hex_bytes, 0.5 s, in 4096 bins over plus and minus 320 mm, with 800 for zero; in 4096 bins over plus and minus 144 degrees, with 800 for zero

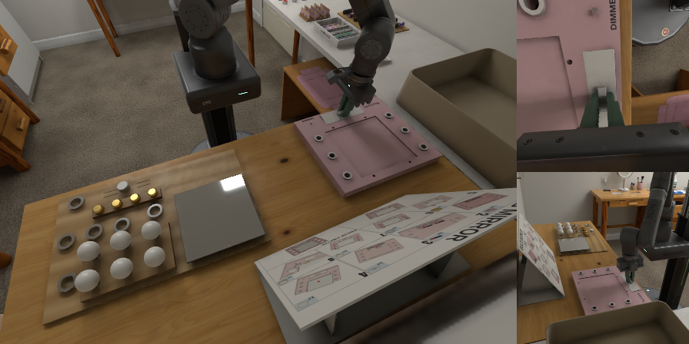R 252 509 601, -4 99 10, -37 -11 92, 11. Base. Camera 553, -2 81 59, 100 3 0

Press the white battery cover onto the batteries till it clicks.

7FE80C8288567FE800FFC800800800
